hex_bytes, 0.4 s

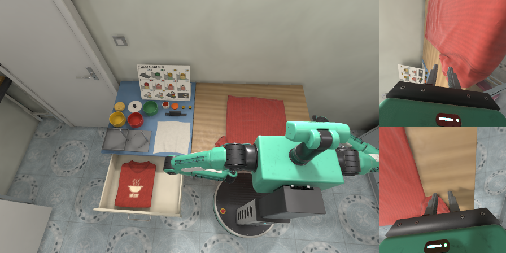R 756 1365 585, -1 100 -1, 100 1 -6, 26. L 204 1374 489, 5 43 90, -3 90 -43, 26. Base. Camera 1625, -4 89 45, 100 5 0

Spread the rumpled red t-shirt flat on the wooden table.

8077FF803800800800C308007FE8077F58007FFC47AB9800805
